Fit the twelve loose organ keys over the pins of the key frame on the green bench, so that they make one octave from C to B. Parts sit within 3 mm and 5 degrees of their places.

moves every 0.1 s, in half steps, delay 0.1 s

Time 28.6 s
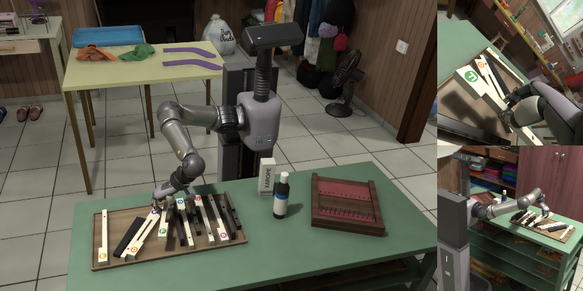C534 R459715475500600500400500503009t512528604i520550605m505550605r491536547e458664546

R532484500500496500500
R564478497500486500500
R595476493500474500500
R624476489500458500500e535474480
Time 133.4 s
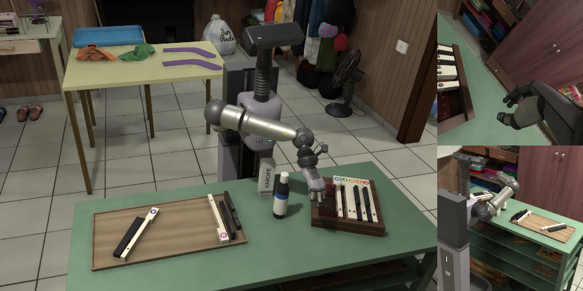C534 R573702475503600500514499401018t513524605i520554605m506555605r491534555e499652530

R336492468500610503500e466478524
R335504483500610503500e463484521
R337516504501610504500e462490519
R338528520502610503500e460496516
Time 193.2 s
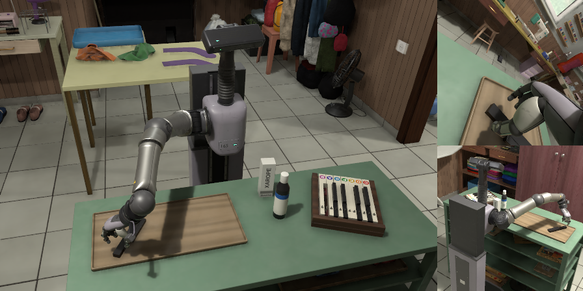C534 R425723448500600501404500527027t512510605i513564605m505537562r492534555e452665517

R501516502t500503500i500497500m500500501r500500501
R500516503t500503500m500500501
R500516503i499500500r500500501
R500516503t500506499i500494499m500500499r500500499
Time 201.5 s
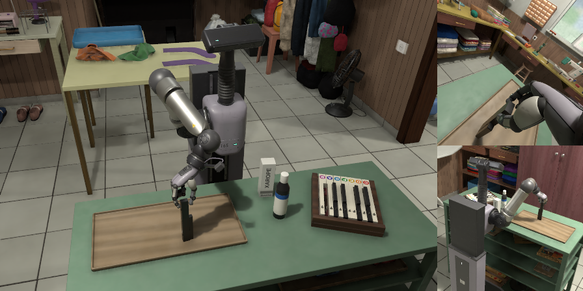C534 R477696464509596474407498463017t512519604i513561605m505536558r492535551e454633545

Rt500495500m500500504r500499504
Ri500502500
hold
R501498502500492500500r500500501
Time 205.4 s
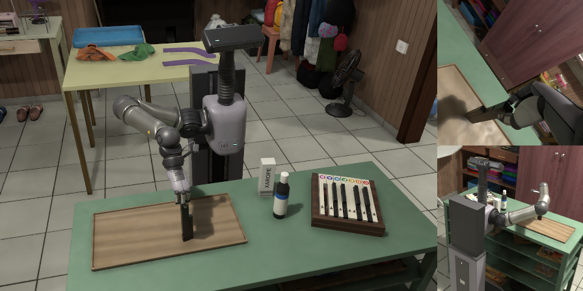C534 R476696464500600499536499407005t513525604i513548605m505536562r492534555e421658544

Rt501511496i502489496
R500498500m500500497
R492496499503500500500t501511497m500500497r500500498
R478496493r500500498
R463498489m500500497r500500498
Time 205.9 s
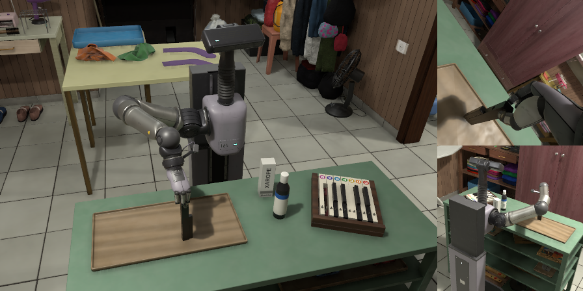C534 R475696464500600500536500407004t513526604i514548605m506536558r492534552e421658544

R449504482
R434512475m500500497r500500498
R422522472
R414538467
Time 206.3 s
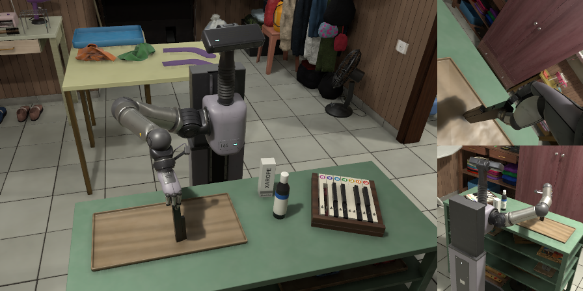C534 R467696460501600500536500407003t513526604i514548605m506537555r492534550e418661545

R411556467t501510497m500501498r500501498
R414574467
R421586470
R430582473
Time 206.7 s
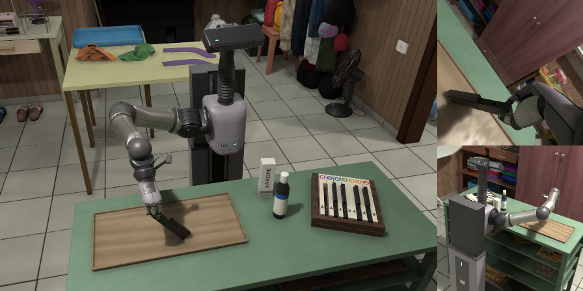C534 R453705455501600501536501407004t513526604i514548605m506538553r492535548e415668544

R440586481t502510497r500501499e487542495
R453588484e488542494
R464586486
R476578490
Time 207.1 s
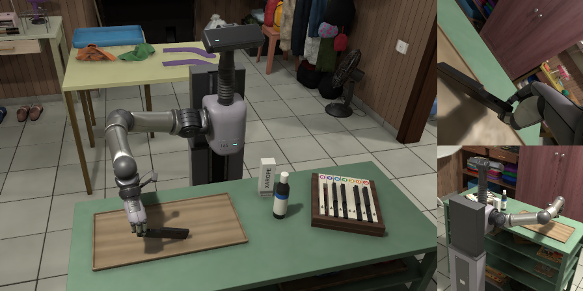C534 R443718451501600501536501407004t513526604i514548605m506538553r492536547e413674543

R484568494
R492554499
R496540501
hold
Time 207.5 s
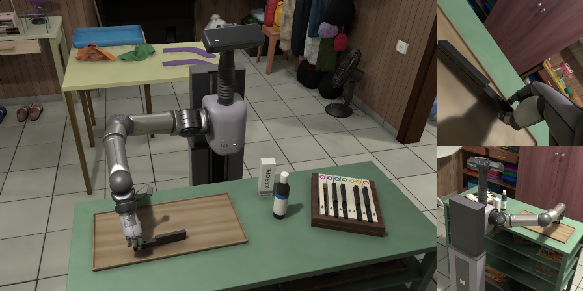C534 R440729450500600501536501407004t513526604i514548605m506538553r492536547e413677543

R501510502
hold
hold
R503498500498500501500i501491497
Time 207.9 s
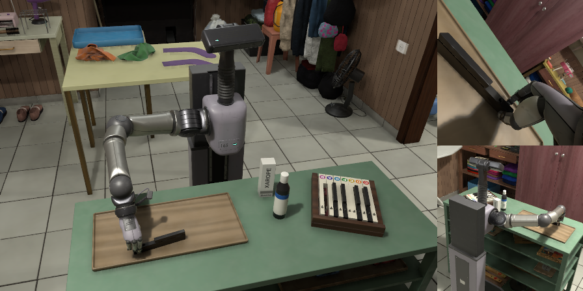C534 R440731450500600501536500407004t513526604i514548605m506538553r492536547e413677543

Rt501504499i501496499
R503494500t500499500i500501500
R501490502t500498500i500502500
R501476502t500497500i499503500
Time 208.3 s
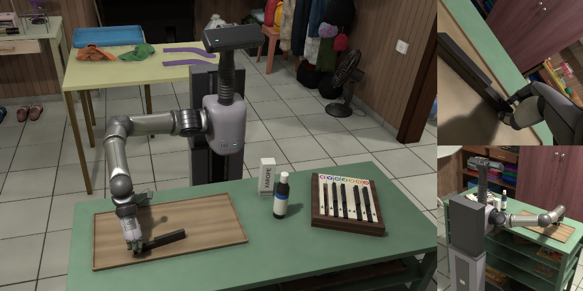C534 R440731450500600500536500407006t513525604i514549605m506538553r492536547e413677543

R501460502t500496500i499504500
R503446500t500496500i499507500m500499502r500499503
R503440500t500499500m500500504r500499504
R503446500m500498505r500500505
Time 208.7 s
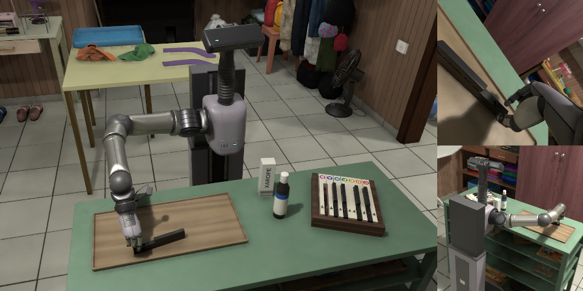C534 R440725450500600500536500407012t513521604i513554605m506537554r492535548e413675543

R501458502m500500505r500499505
R501474502i500501500r500499504
R501486502m500501503r500499503
Rr500500502
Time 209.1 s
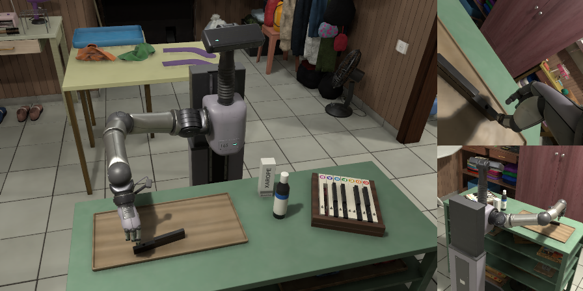C534 R440719450500600500536500407013t513521604i513557605m506537559r492534554e413674544

Rm500500502
hold
Rm500500501
Rt500499501i500501501m499500502
Rt500492502i500509502m499501509
Rt500481502i501519501m498508527
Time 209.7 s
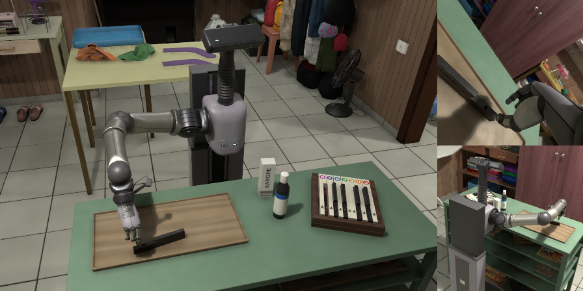C534 R440719450500600500536500407014t513521605i513559606m505537563r492534555e413674544

Rt500473499i504524499m498531540
Rt500476497i504522497m500550533
Rt500484497i505514497m501540517
Ri504507498m502527502
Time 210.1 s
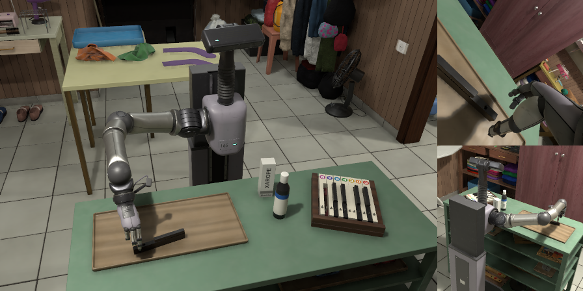C534 R440719450500600500536500407072t512494604i516585605m503572605r492534555e413674544

Rm501511499
hold
R501494502t500508501i501488501m501489500
R501486502t500512501i500484501
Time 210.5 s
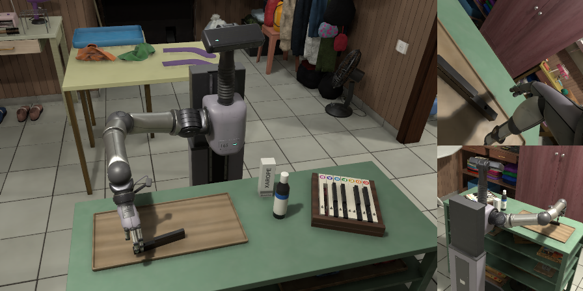C534 R440719450500600500536500407081t513490603i520589604m505589605r492534555e413674544

R503478500t500515501i500485501m500488500
R504474502t500512500i500487500m500488500
R508478504t500512500i500487500m500488500
R512484506t500513500i500488500m500488500
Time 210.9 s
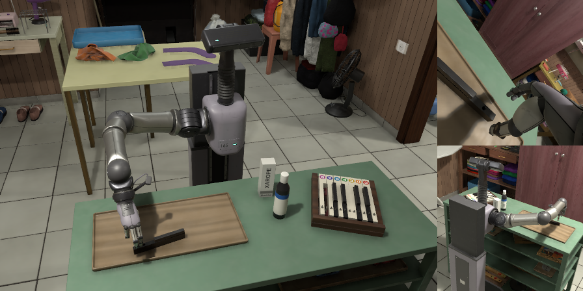C534 R440716450500600500536500407053t513506605i520569605m505572605r492534555e413673544

R518492509498498501500t500512500i500488500m500488500
R524496513t500511500i500495500m500489500
R529498514t500509500i500495500m500495500
R530498515500498500500t500503500i500497500m500496500
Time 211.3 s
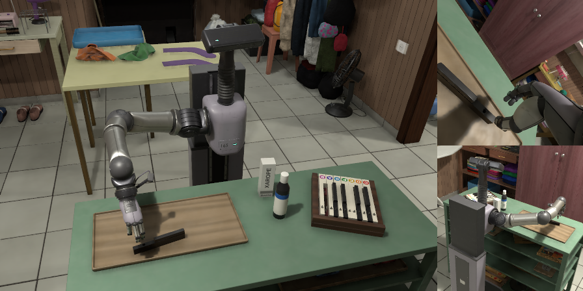C534 R443715452500600500537500407026t513519605i520557605m505558605r492534555e413672544

R532498514t500503500
R530498515500498500500t500503499i500498499m500497499
R532498514500498500500t500502500i500499500m500499500
R532498514500498500500t500504499i500498499m500498499
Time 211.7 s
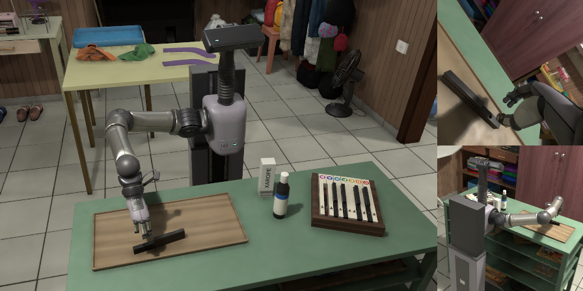C534 R448714454500600499538500407018t513524604i520554605m505555605r492534555e413672545

R532500514t501507498i500496499m500497499r500500498
R530500515500498500500t500499500i500501500m500500501r500500501e498504501
R530500515500498500500t500498501i500502501m500501501r500500501e498504501
R530500515e498504501
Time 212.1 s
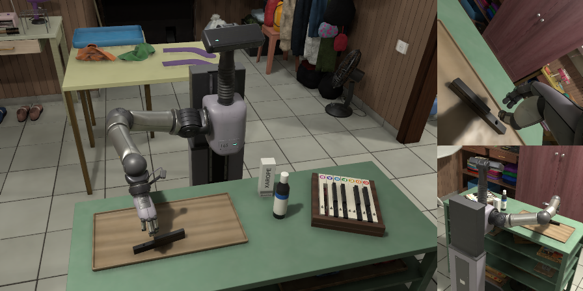C534 R452715456500600499539500408014t513527603i520553605m505553605r492534555e413672545

R529504514500498500500
R526514513
R521520510500498500500
R513524505
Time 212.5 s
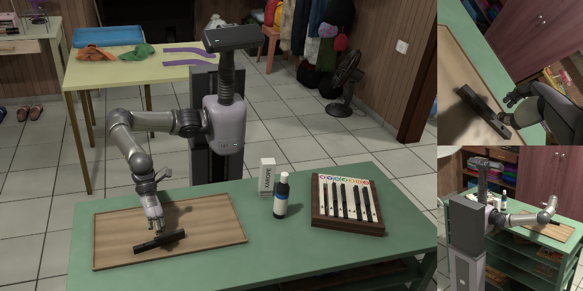C534 R457716458499600499539500408018t513524605i520555605m505554605r492534556e413672545

R507520503
hold
hold
hold
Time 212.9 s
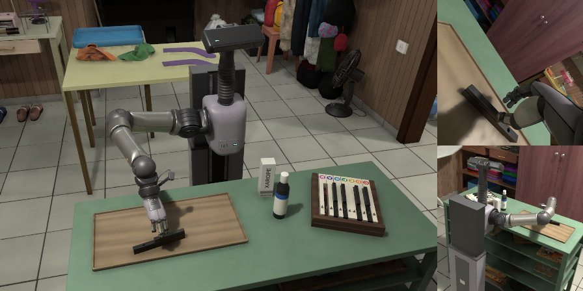C534 R458719458500600500540500408018t513524605i520555605m505554605r492534556e413672545

hold
R501510504500498500500
R499522506502494499500
R499532506
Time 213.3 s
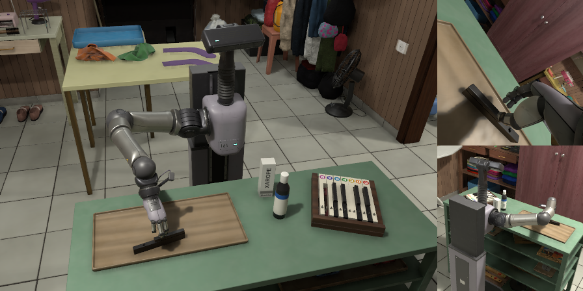C534 R458721459500600500541500409018t513524605i520555605m505554605r492534556e412673545

R501534504
R501530502
R503522500500498500500
R503514500
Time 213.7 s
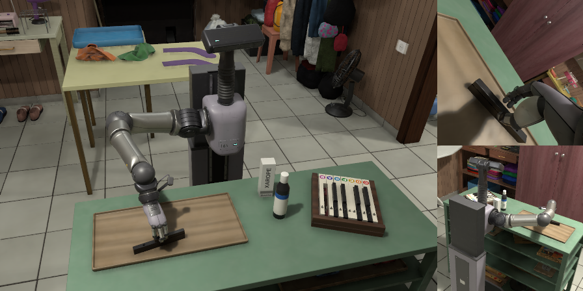C534 R457726459500600500542500409018t513524605i520555605m505554605r492534556e412675545

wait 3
R501498502
hold
Rt500506500i500495500m500495500
hold
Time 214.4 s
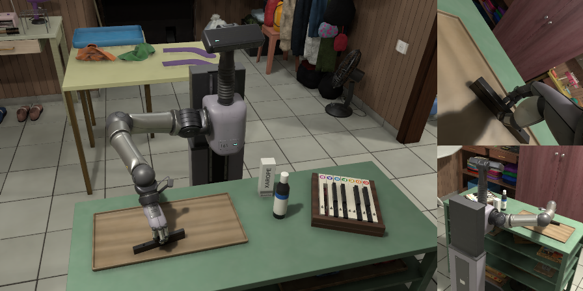C534 R458727459500600500543500410017t513524605i520555605m505554605r492534556e412675545

Rt500506500i500494500m500494500
Rt500501500i500494500m500499500
Rt500506498i499497499m500497498r500500499
Rt501513495i499495497m499495497r500500497
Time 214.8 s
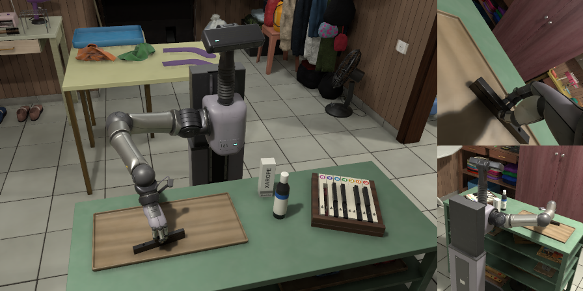C534 R458726459500600500543500410010t513527605i520549606m506550606r492534556e412675545

Rt502519493i498494497m499493496
Rt502517494
R501492502i499492497m500492497r500500498
R501482502r500500498
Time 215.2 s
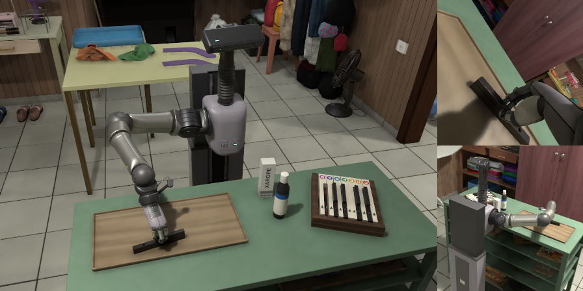C534 R458727459500600500543500410008t513530604i519550605m505550605r492534553e412675545

R501462502r500500498
R503440500
R503428500r500500498
R503428500
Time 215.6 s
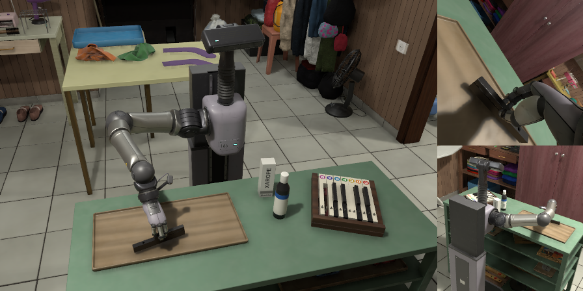C534 R457721459500600500543500410008t513530604i520550605m506550605r492534551e412673546

R502442503
R501464502r500501498
R501482502
hold
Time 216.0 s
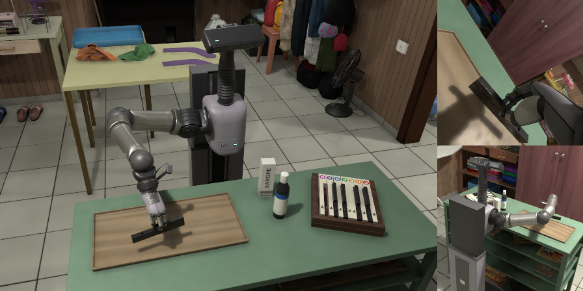C534 R457712459500600500543500410008t513530604i520550605m506550605r492535549e413671546

hold
Rr500501499
R504496502
R514490500
R532484500
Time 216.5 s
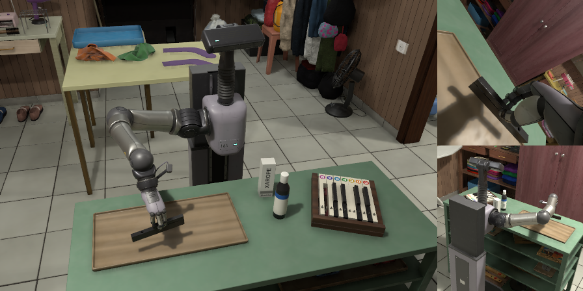C534 R458712459500600500543500410008t513530604i520550605m506550605r492536547e413670546

R562478498500496500500e522474480
R594476498500492500500
R624478496500486500500
R646480496499482498500
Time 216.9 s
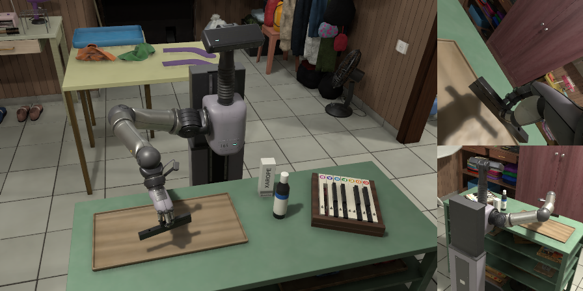C534 R468709459500600500545500411008t513530604i520550605m506550605r492536547e419664541

R660480496500480497500
R666482497500478497500e588458441
R668482500500476497500e594466439
R670484503500474497500e598476441
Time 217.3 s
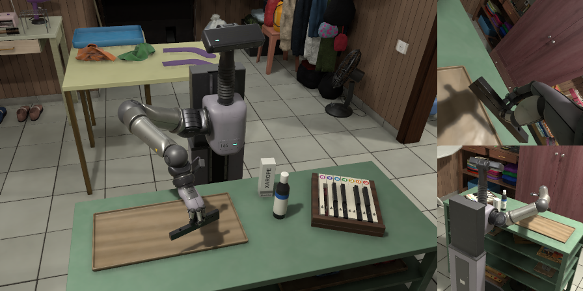C534 R493705458501600501555500416008t513530604i520550605m506550605r492536547e433656532

R670484506499474498500e604480447
R671484510499474498500e608486452
R670484516500474497500e610492455
R669484522500474497500e612500461
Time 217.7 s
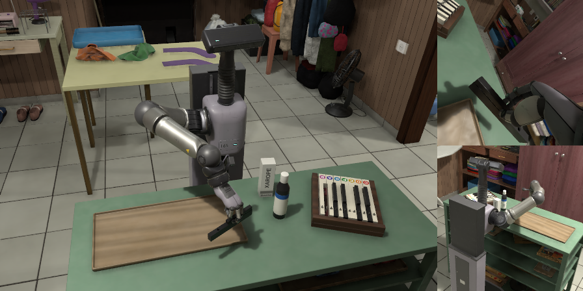C534 R520703458501600501566500425008t513530604i520550605m506550605r492536547e450653524

R668486527500472497500
R666488535500470497500
R662488548499470496500
R659492560499468496500
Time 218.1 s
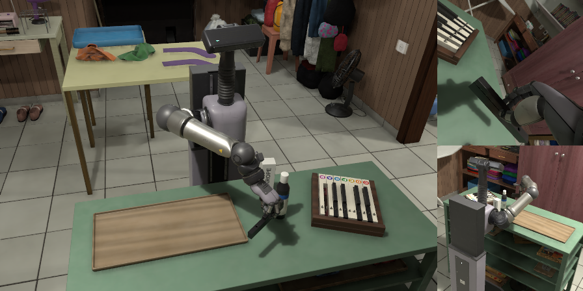C534 R546701463502600502577500436008t513530604i520550605m506550605r492536547e469654519

R654496573500468497500
R647502585500466497500e597520499
R636508598500466497500e587520503
R627514609500464497500
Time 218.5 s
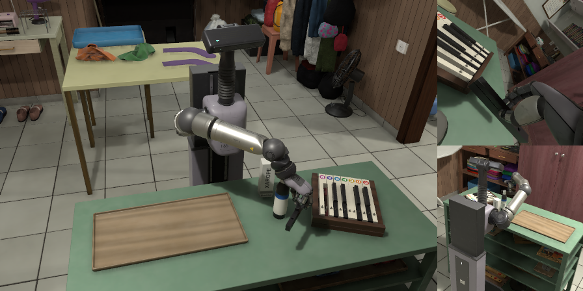C534 R571701474503600503587499451008t513530604i520550605m506550605r492536547e485657519

R616522617500464497500
R606528621500466497500
R590532615502470499500
R575536604502476499500
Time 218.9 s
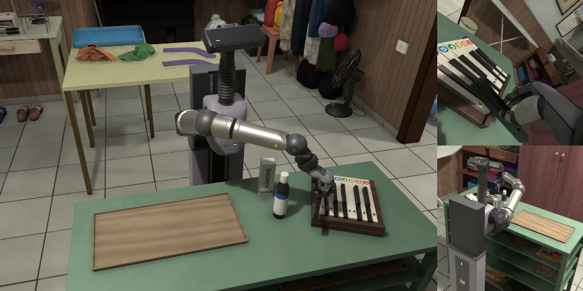C534 R590705493503600504595498469008t513530604i520550605m506550605r492536547e497659522

R552534578502484499500
R533528555
R516518530
hold
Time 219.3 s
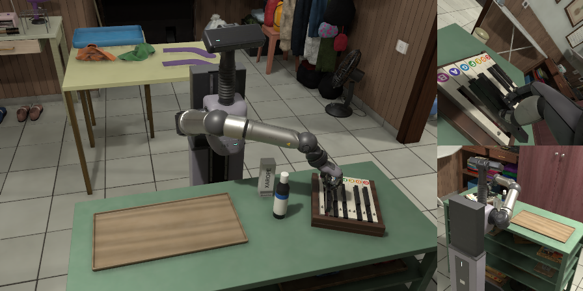C534 R598710505503600505597498478008t513530604i520550605m506550605r492536547e502660524

hold
hold
Rt503516494m499492496
hold
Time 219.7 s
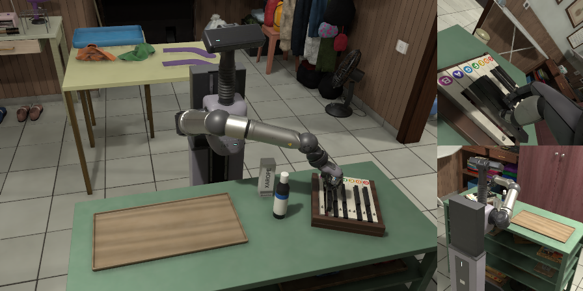C534 R599711506503600505598498478008t513530604i520550605m506550605r492536547e502660524

hold
hold
R498500501
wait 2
R498498501
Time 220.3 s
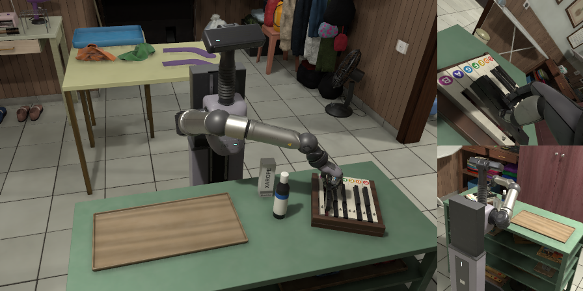C534 R598711506503600505598498478008t513529604i520550605m505550605r492536547e502660524

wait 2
R498500501500498500500
R498506501502494499500
R498510501504490499500
R498512501
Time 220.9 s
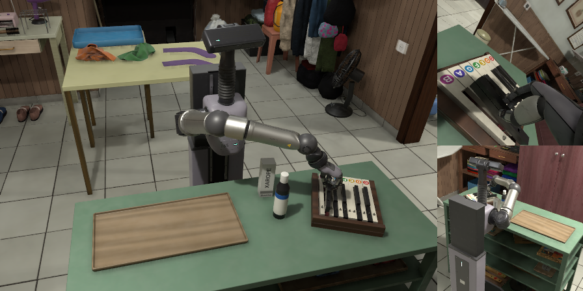C534 R598712506504600506598498480008t513529604i520550605m505550605r492536547e501661523

R500514503
R500514503
R500514503
R500514503
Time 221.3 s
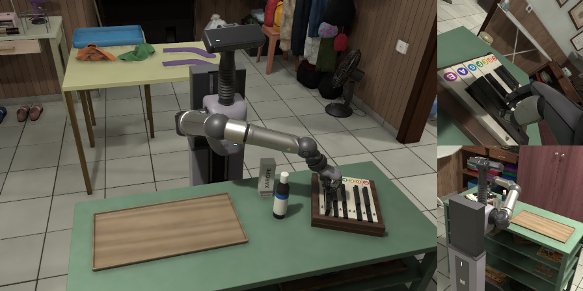C534 R598714506503600507598498482008t513529604i520550605m505550605r492536547e501663522

R501514502
R501514502
R500514503t501516494i498492497e500512493
R500514503497500500500
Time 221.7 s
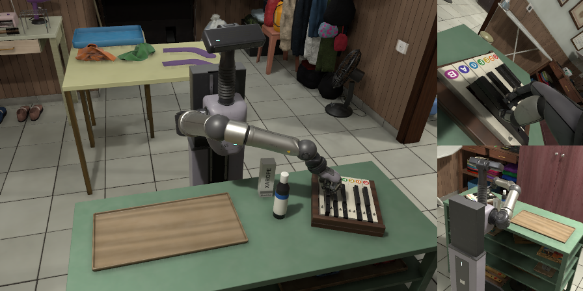C534 R598717506503600507598498482008t513530604i520550605m505550605r492536547e502664521

R500514503496500501500
R500512503494500502500
R500514503492500503500
R501514504491500501500
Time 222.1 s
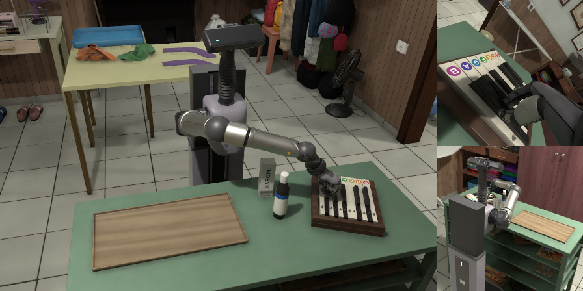C534 R598719506503600504598498483008t513530604i520550605m505550605r492536547e502664521

R499514506490500502500
R499512506490500502500
R501508504
hold
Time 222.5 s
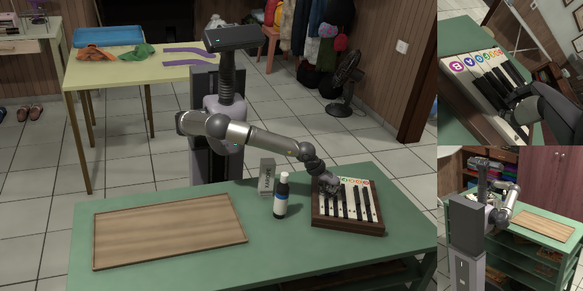C534 R598721507502600499598498483008t513530604i520550605m505550605r492536547e503662523

hold
hold
Rt500510496i499495498m500495498
Rt500502500i500499500m500499500
R500492503t500499500i500501500m500501500
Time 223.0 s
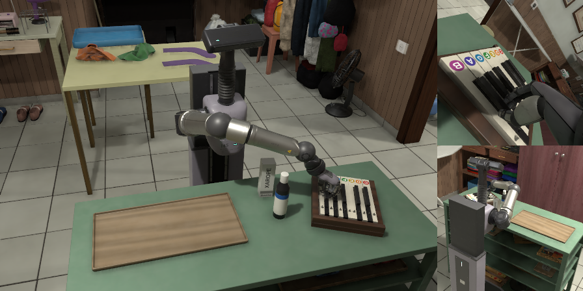C534 R598721507502600498598498483008t513529604i520550605m505550605r492536547e503662523

R500476503t500498500i500503500m500503500
R500448503t500497500i500504500m500504500
R499424506t500495500i500505500m500505500r500500501
R496408515t500494500i500505500m500505500r500499504
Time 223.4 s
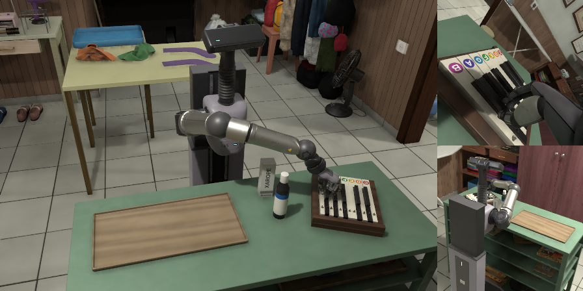C534 R598717507501600498598498483015t513526605i520553605m505553605r492536547e502660524

R494400526r500498505
R491400536r500498506
R490408541
R490426538r500500503e485468517
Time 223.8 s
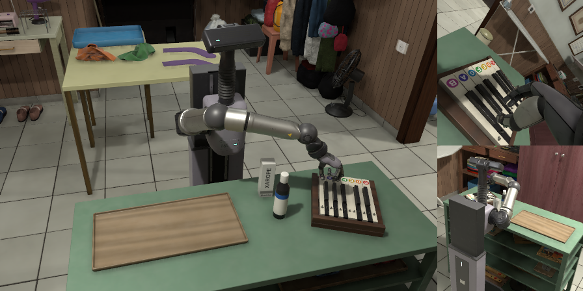C534 R597701511502600498598498483024t513521605i520558605m505557605r492534553e500653528

R493448529r500500502
R495470518
R499486508
hold
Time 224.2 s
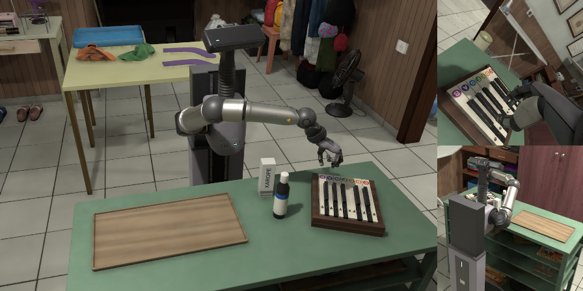C534 R596693515502600498598498483024t513521605i520558605m505557605r492534555e498650529

hold
hold
hold
hold
